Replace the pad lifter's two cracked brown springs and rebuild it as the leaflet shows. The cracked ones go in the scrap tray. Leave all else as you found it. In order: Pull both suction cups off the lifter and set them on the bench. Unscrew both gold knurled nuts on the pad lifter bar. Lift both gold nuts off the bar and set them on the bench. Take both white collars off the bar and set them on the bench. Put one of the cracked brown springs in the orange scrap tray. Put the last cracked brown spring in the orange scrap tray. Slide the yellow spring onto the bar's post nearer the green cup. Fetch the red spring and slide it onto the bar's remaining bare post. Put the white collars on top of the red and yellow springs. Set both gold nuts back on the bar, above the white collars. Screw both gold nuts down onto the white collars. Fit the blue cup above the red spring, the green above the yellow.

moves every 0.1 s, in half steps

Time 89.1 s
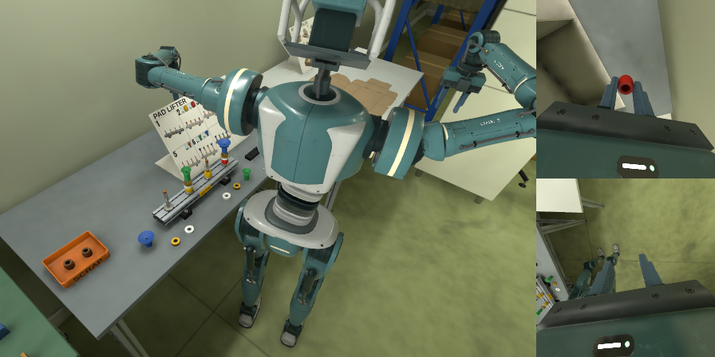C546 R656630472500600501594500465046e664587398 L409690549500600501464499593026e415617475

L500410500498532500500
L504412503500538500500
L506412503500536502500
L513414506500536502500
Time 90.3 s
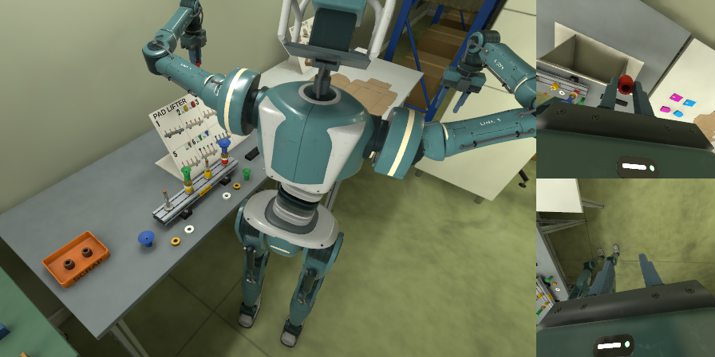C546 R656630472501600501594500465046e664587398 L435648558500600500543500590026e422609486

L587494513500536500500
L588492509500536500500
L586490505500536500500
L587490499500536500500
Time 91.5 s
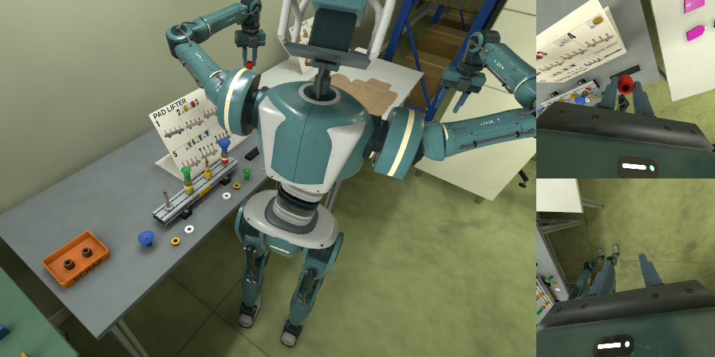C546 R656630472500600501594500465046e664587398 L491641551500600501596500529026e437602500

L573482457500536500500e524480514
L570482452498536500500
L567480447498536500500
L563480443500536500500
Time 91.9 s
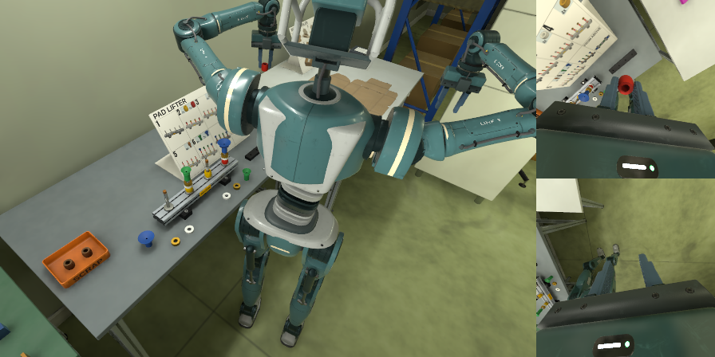C546 R656630472501600501594500465046e664587398 L506637541500600501600500502026e443598503

L560478440500536500500
L556476438500536500500
L552478439498534500500e525478508
L542482448498530500500
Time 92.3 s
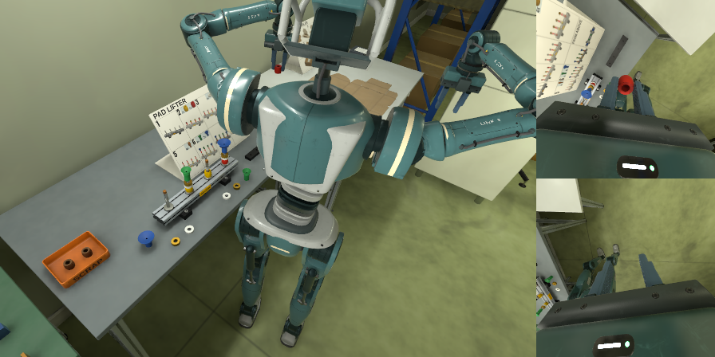C546 R656630472500600501594500465046e664587398 L517632529500600501598500478026e449594506

L530486460500522500500
L515492478500512498500
L505498493
hold
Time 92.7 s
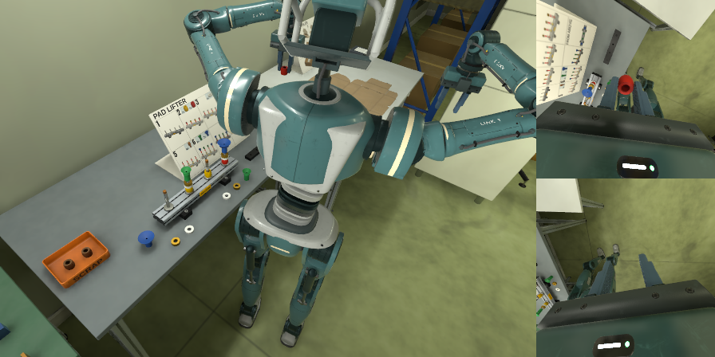C546 R656630472500600501594500465046e664587398 L523630522501600501594500465026e451593506

hold
hold
R500506500e500508500 L500506500e502504500
R500516500e500518500 L500516500e502514500
R500528500e500530500 L500526500e502526500
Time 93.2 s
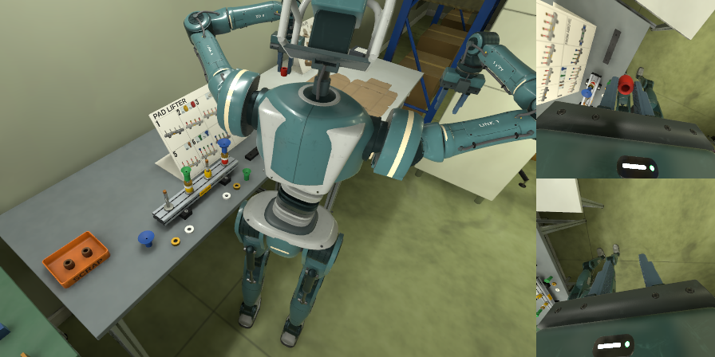C546 R656631472501600501594500465046e664588398 L523632522501600501594500465026e451594506

R500538500e500538500 L500536500e502536500
R500546500e500544500 L500546500e500544500
R500554500e502546498 L500554500e500548502
R500546500e500542498 L500548500e500544502
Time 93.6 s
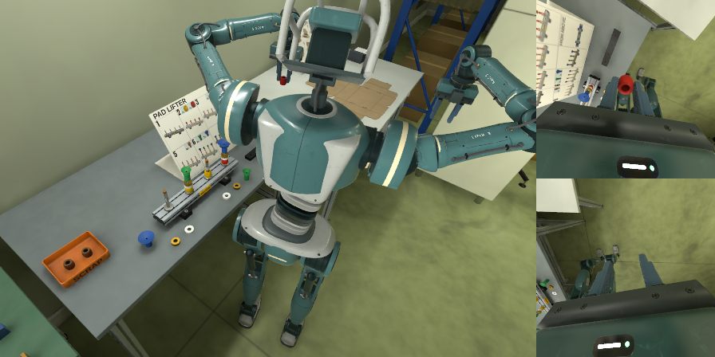C546 R656641472501600501594500465046e664597398 L523641522501600501594500465026e451603506

R500540500e500540500 L500540500e500540500
R500538500e500540500 L500538500e500538500
R500538500e500540500 L500538500e502538500
R500540500e500540500 L500538500e500540500
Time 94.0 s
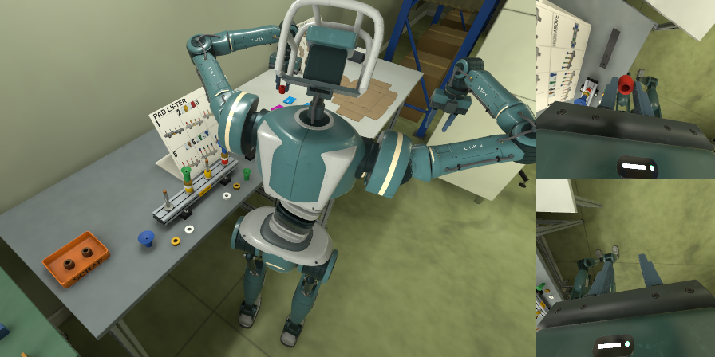C546 R656650472500600501594500465046e664606398 L523650522501600501594500465026e451612506

R500542500e500540500 L498540500e500540500
R500540500e500540500 L498540500e500540500
R500538500e500540500 L500540502e502538500
R500538500e500538500 L500538500e502538500
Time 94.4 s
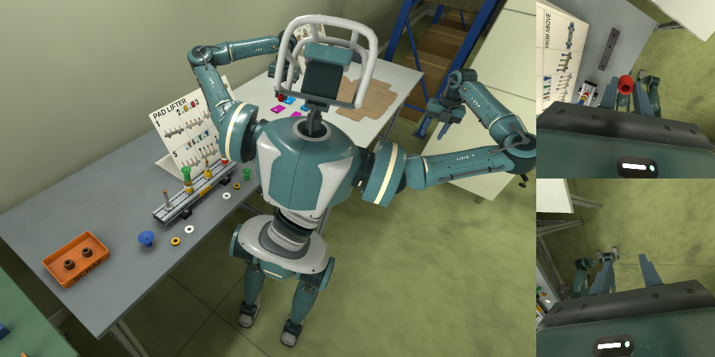C546 R656659472500600501594500465046e664615398 L523659522501600501594500465026e451621506

R500538500e500538500 L500538500e502538500
R500538500e500538500 L500538500e502538500
R500538500e500540500 L500538500e502538500
R500538500e500538500 L500538500e502538500
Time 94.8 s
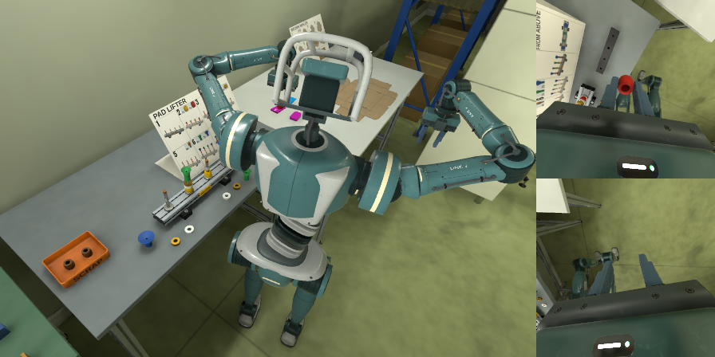C546 R656667473501600501594500465046e664623398 L523667522501600501594500465026e451629506

R500538500e500538500 L500538500e502538500
R500538500e500538500 L500538500e502538500
R500536500e500538500 L500536500e502536500
R500528500e498534500 L500528500e502534500
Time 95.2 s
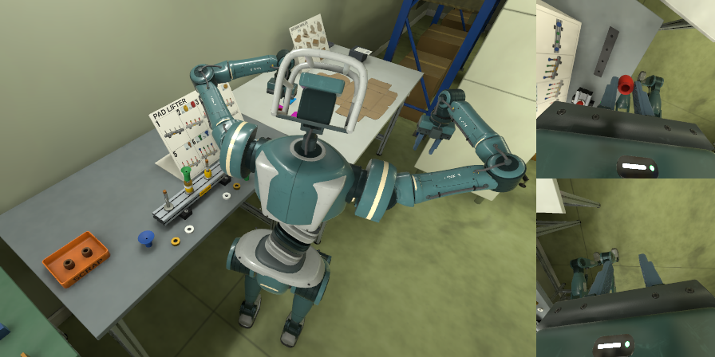C546 R656675473500600501594500466046e664632398 L523676522501600501594500465026e451637506

R500516500e498524500 L500516500e504524499
R500506500
hold
hold
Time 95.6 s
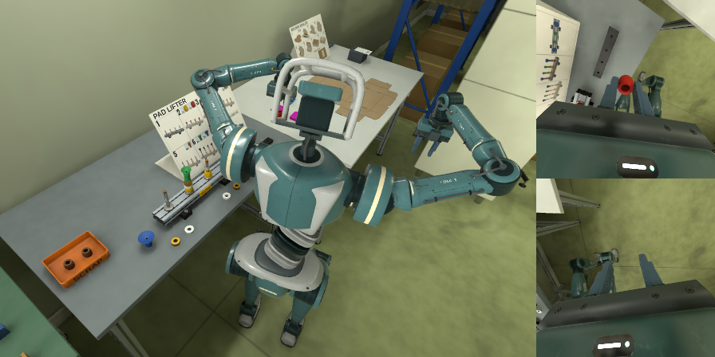C546 R656677472500600501594500465046e664635398 L523677522501600501594500465026e451640506

hold
hold
B500500501
B499501505
B497502513
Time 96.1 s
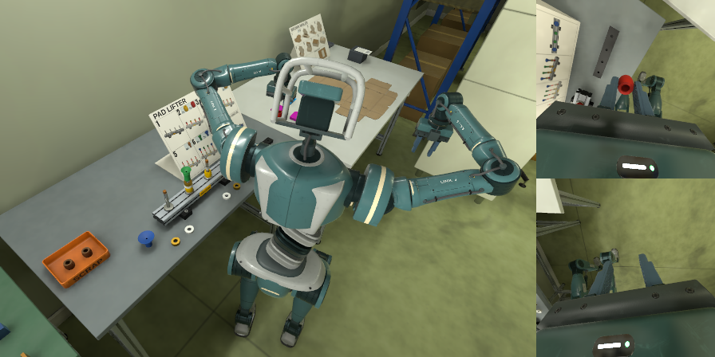C546 R656677473500600501594500466046e664635399 L522678522501600501594500465026e450640506

B496503521
B494505529
B493506536
B491507544
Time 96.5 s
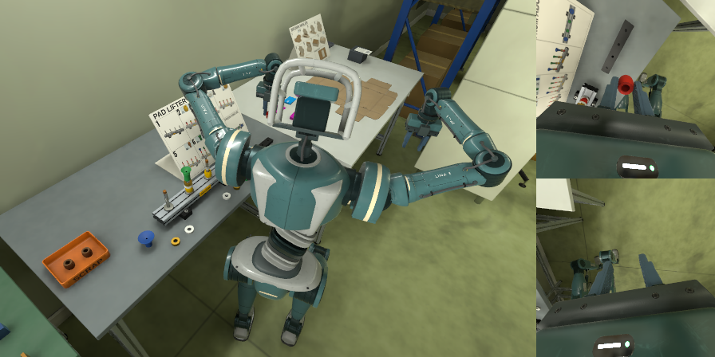C546 R648678481500600501597500474046e662635408 L510678519501600501596500473026e440640497

B490507551
B489508557
B488509562
B487510568
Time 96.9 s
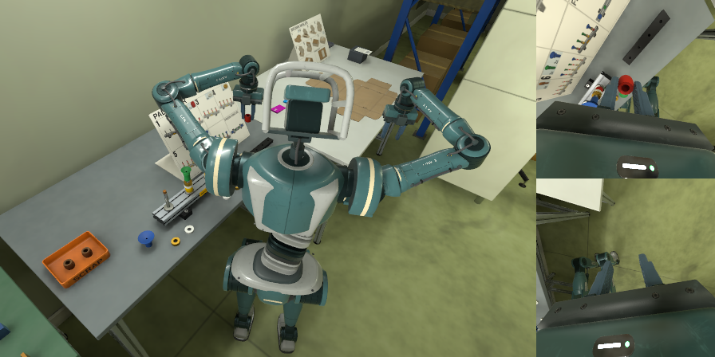C546 R629678496500600501600500490046e655635426 L487678510500600501599500490026e422640476

B486511571
B484511575
B484512579
B484512581
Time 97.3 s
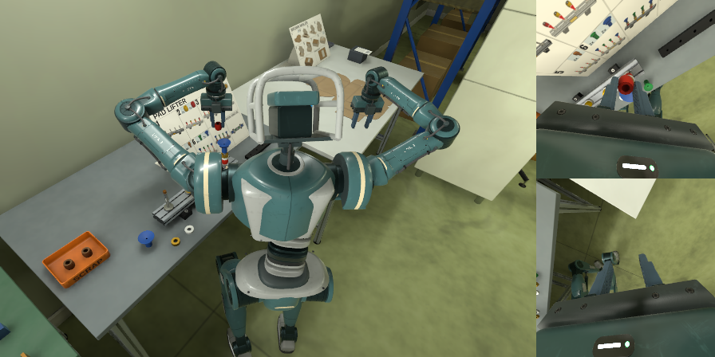C546 R601677510500600501599500513046e642635448 L459678492500600501599500512026e403640445

B483512584
B483512583
B483512583
B483512583
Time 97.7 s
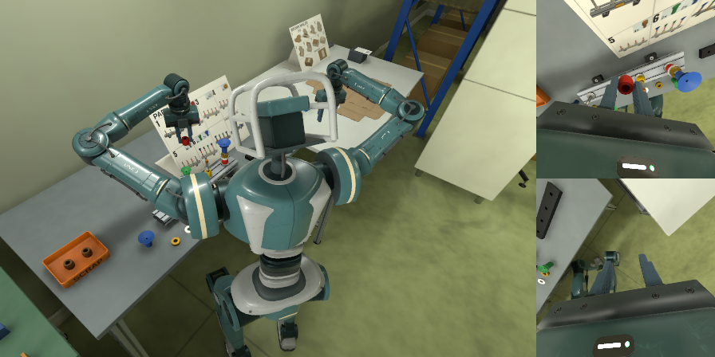C546 R566677518500600501593500537046e621635468 L433678465500600501593500537026e391640405

B484512580
B484511578
B485511577
B486510572
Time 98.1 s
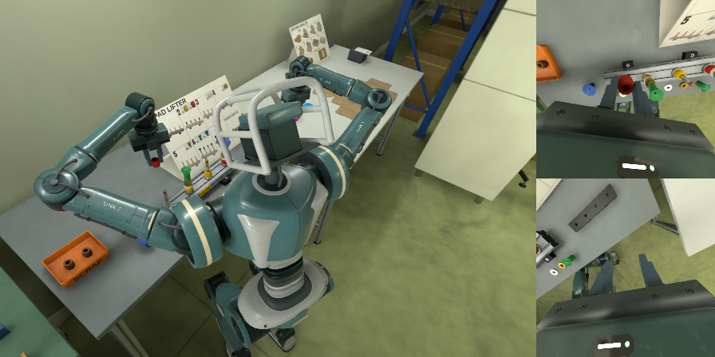C546 R532677517500600501581500558046e598635482 L416678435500600501582499558026e389640366

L500500500498500500500 B487510567
B488509561
B489509556
B490508550
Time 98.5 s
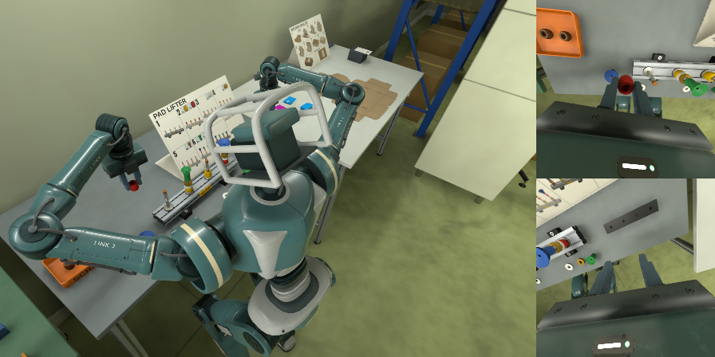C546 R506677511500600501569500573046e577635489 L407678408500600500569500572026e394640336

B491506543
B493505535
L502500502 B495504528
B496503520
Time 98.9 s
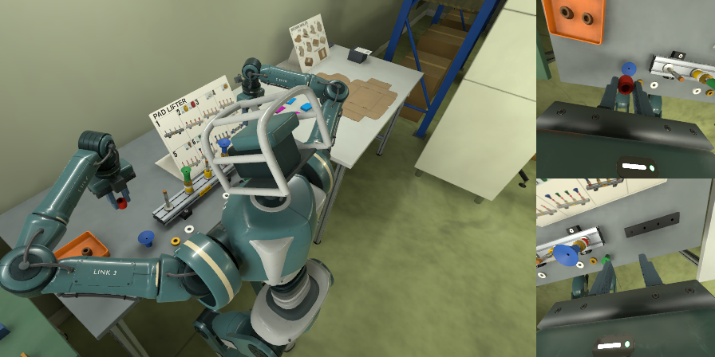C546 R492677505500600501560500580046e565635491 L405678392500600501561500579026e400640319

B497502513
hold
hold
L501498504
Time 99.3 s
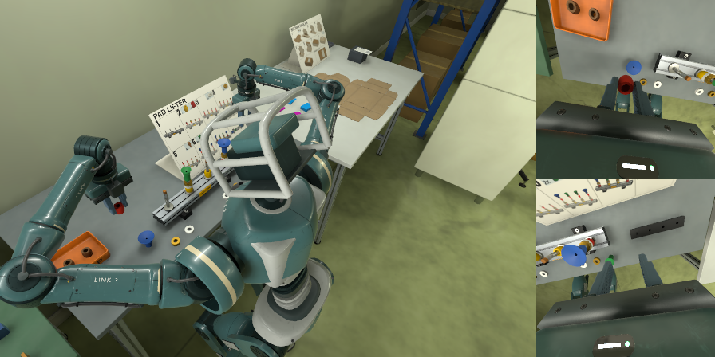C546 R489677504500600501558500581046e562635492 L405678389500600500559500581026e401640315

L511490518
L523480536
L534482556500498500500
L544488569
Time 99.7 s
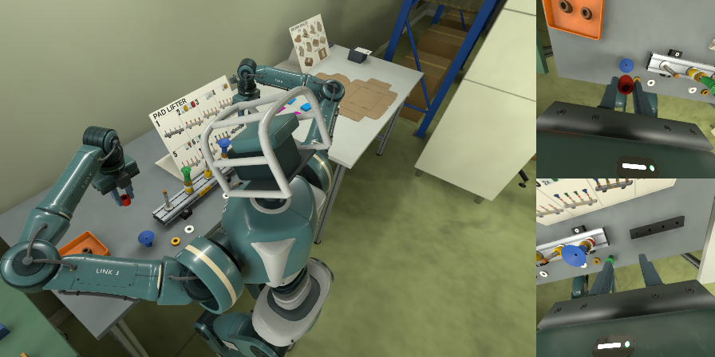C546 R489677504500600501558500581046e562635492 L409675396500600500558500581026e401637323

L549494576
L549498578500498500500e512476579
L547502578
L544508571502498500500
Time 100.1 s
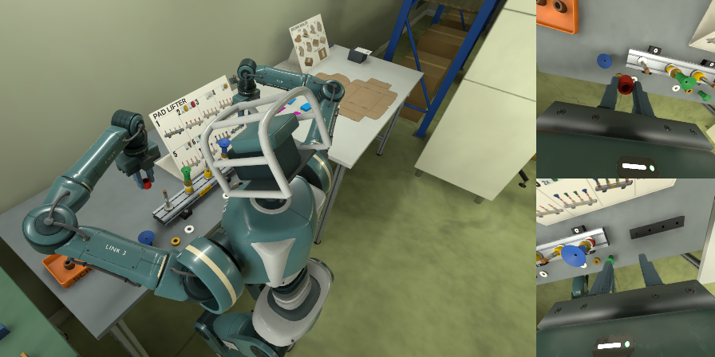C546 R489678504500600501558500581046e562635492 L420674413500600500557501582026e403633341

L536516558
L526520542
L513520522
L505518507
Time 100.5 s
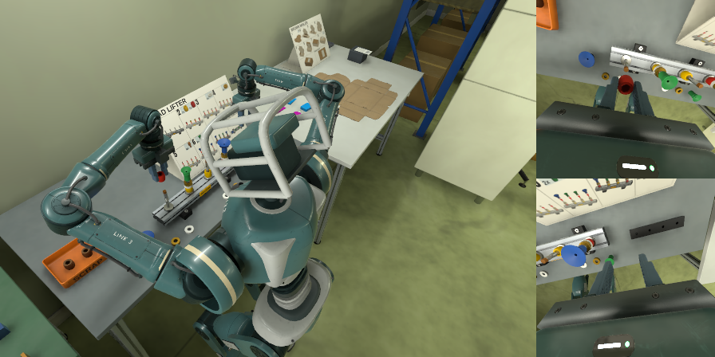C546 R489677504500600501558500581046e562635492 L426677422500600500557500582026e405634351

L502510500
L500504500
hold
hold
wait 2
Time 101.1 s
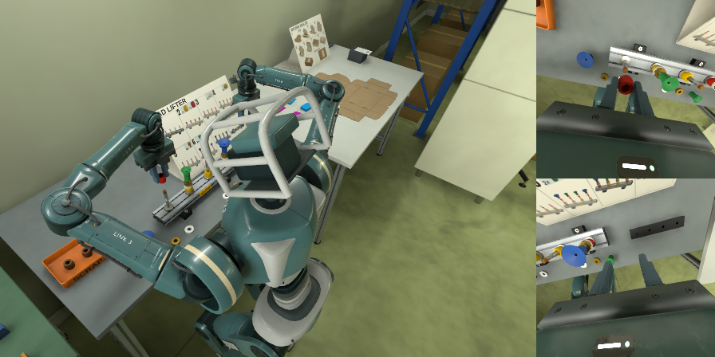C546 R489677504500600501558500581046e562635492 L426679422500600501557500582026e405634351

L500520500
L500540498
L500548498
L500544500e494512499
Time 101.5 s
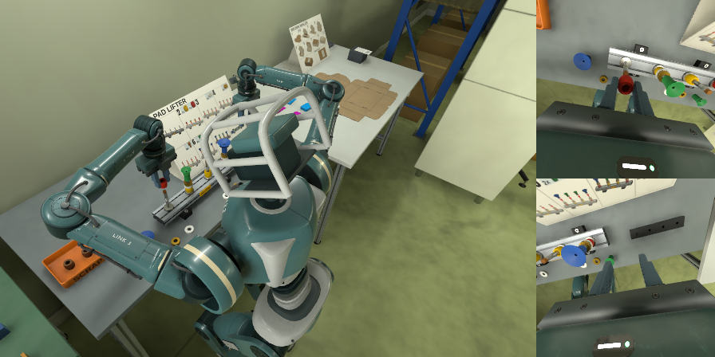C546 R489677504500600501558500581046e562635492 L426686422500600501557500582026e404637350

L500536500
L500524500
L500512500
hold
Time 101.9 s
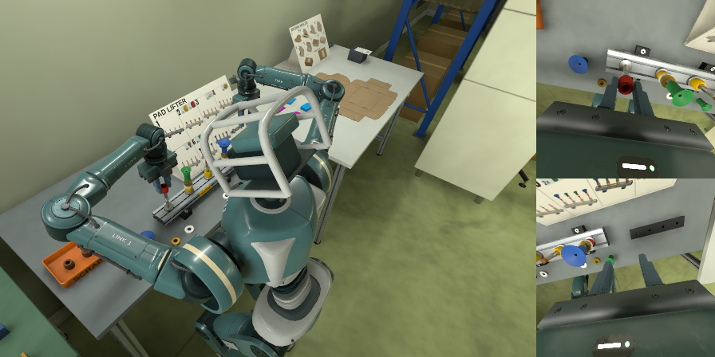C546 R489677504500600501558500581046e563635492 L426692422500600501557500582026e403639351

hold
L500500500
L500504500
L500518500
L500534500
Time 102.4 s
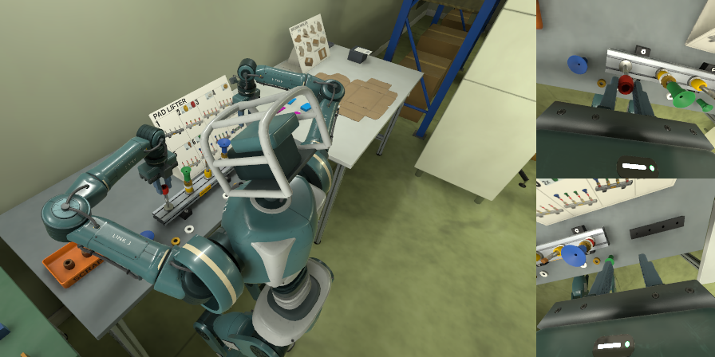C546 R489677504500600501558500581046e563635492 L426693422500600501557500582026e403640351

L500546500
L500552500
L500552500
L500550500
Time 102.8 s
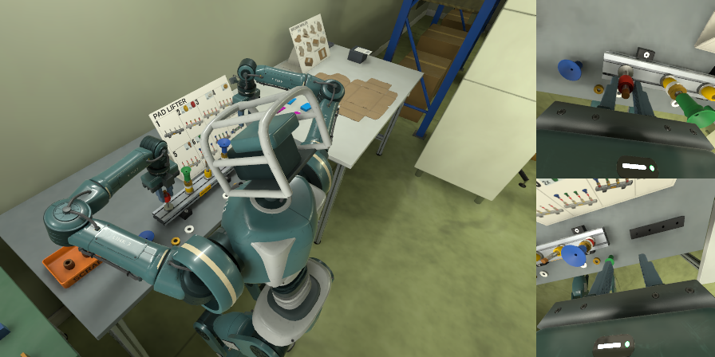C546 R489677504500600501558500581046e563635492 L426704422500600500557500582026e401645351

L500544500
L500534500
L500518500
hold
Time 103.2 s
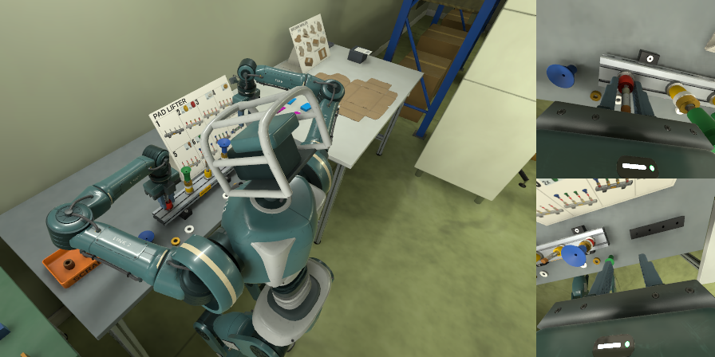C546 R489677504500600501558500581046e563635492 L426711422500600500557500582026e400649352

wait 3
L500502500
L500504500
L500504500
hold
hold
L500504500500500500518
hold
hold
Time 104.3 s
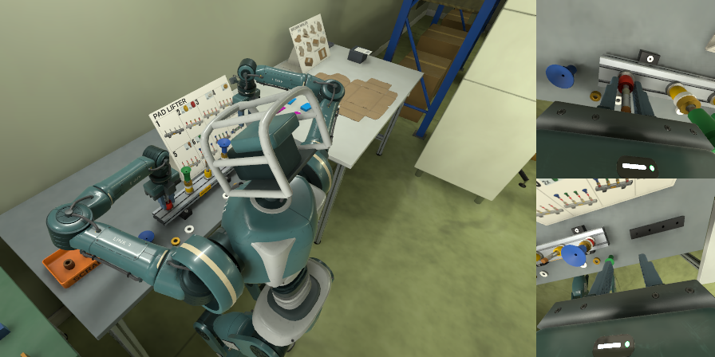C546 R489677504499600501558500581046e563635492 L426712422500600501557500582026e400649352

hold
hold
hold
hold
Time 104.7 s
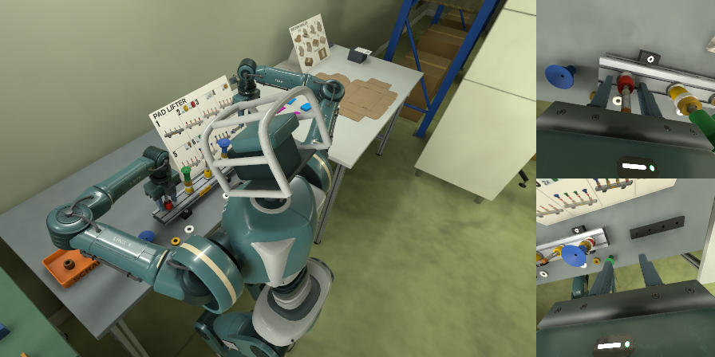C546 R489677504500600501558500581046e563635492 L426712422500600500557500582044e400649352

hold
R496500487 L500488500
R490502462 L500468500
R483512437 L498450500
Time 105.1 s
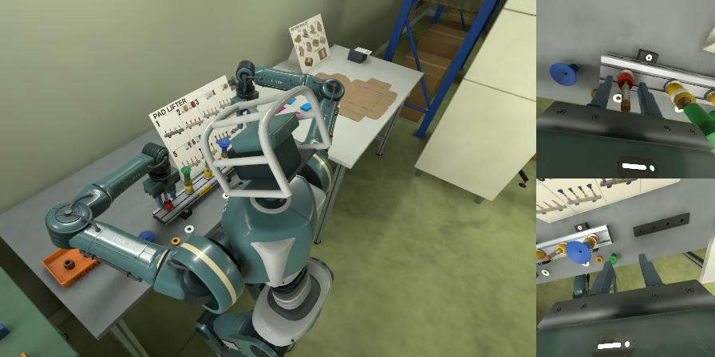C546 R487678499500600501558500581046e562634491 L426708422500600501557500582044e401648352

R480526422 L500438500e507468495
R477538413500498500500 L500432500e510462498
R477544412 L500430500e510464498
R477548415 L514460490500500500503
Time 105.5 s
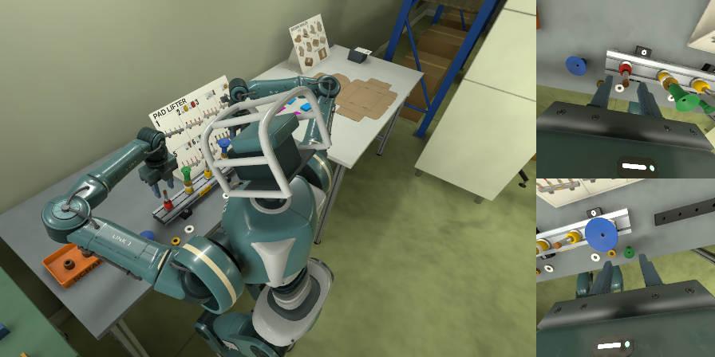C546 R482686480500600501558499582046e558631491 L426693422500600501557500582044e402640350

R478552418 L536514473
R478558420 L554560464
R479562424498498500500e443490501 L556582462
R481568428e435494502 L552586463
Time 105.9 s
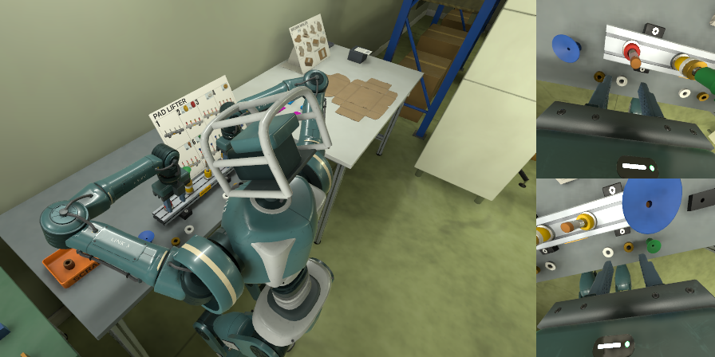C546 R478699463500600501557499582046e547627491 L437706415499600501557500582047e401643349

R482572434e429496499 L548586467
R482576445e429502499 L541576472
R486580457500498502500 L527560480
R492574471 L516538490
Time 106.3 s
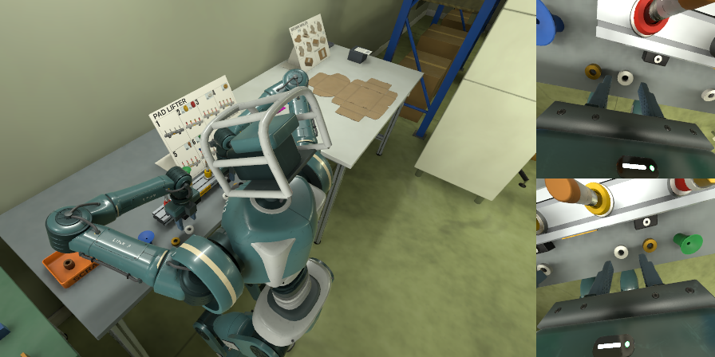C546 R474716452500600501556499583046e531627491 L444721409499600501557500582047e400650351

R494558485 L507516497
R499538494
hold
R500502500
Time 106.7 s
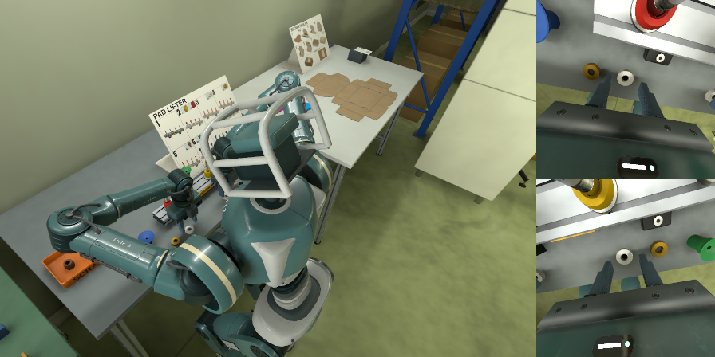C546 R474723451500600501556499583046e525630491 L445722409499600501557500582047e400651351

hold
hold
R498516500 L500516500
R498530500 L500532500
R498534500 L500536500
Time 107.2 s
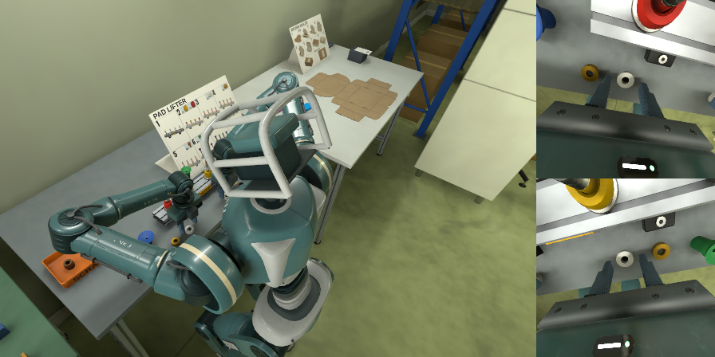C546 R474726451500600501556499583046e523631491 L445726409499600501557500582047e400653352

R498528500 L500530500
R500516498 L500516500
hold
L500500500
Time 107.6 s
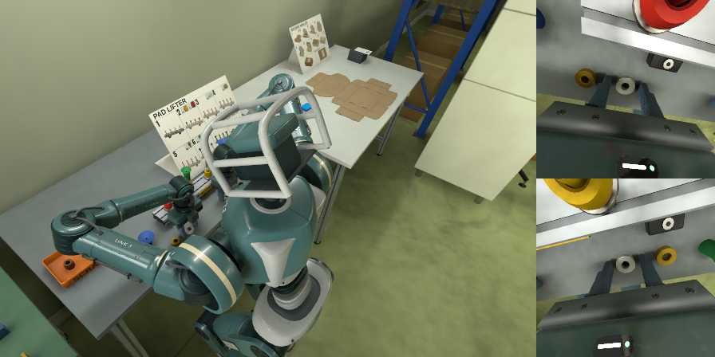C546 R474730451500600501556500583046e521632491 L445730409499600501557500582047e400655352

R500500500500500500460 L500500500500500500460
R500500500500500500460 L500500500500500500460
R500500500500500500460 L500500500500500500460
L500500500500500500467
